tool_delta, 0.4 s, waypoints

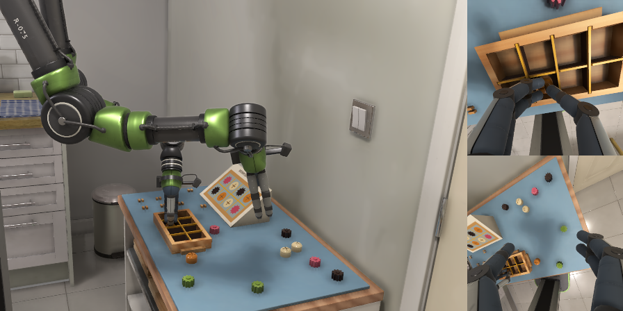R 83 433 1037, 22 94 26, 10 24 -97, 99, tips 0 -58 146, 12 57 147, -12 57 147. L -151 632 1299, 0 100 0, 10 0 -100, 3, tips 0 11 145, 12 -10 146, -12 -10 146. Base. Camera 683, 2 31 95, 100 -5 0

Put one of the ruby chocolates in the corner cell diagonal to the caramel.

R500500500500500500499t500500500i500500500m500500500 L493500471500500500499t500500500i500499499m500500500 B500500500
